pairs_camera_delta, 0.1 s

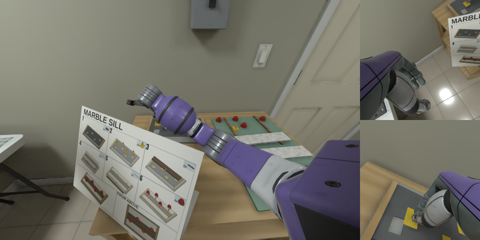R -114 -4 634, -5 75 66, 13 -65 75, 0, tips 16 37 124, 17 50 125, 6 45 63, -10 43 55. L -498 -45 135, 3 98 19, 7 19 -98, 30, tips 15 -24 125, 23 -69 125, 6 -69 125, -10 -40 66. Base. Head -33 36. Camera 467, 0 -81 -59

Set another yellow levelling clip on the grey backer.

R: position x=-14 y=+21 z=+14 rotation rx=+0.7 ry=+2.7 rz=+2.0 thumb thumb_x=+3 thumb_y=+14 thumb_z=-5 index index_x=+1 index_y=-5 index_z=-3 middle middle_x=+0 middle_y=+0 middle_z=+0 ring ring_x=+0 ring_y=+0 ring_z=+0 | L: position x=+0 y=+0 z=+0 grip=-1 thumb thumb_x=+0 thumb_y=+0 thumb_z=+0 index index_x=+0 index_y=+0 index_z=+0 middle middle_x=+0 middle_y=+0 middle_z=+1 ring ring_x=+0 ring_y=+0 ring_z=+0 | head pan=+0.1 tilt=+0.0
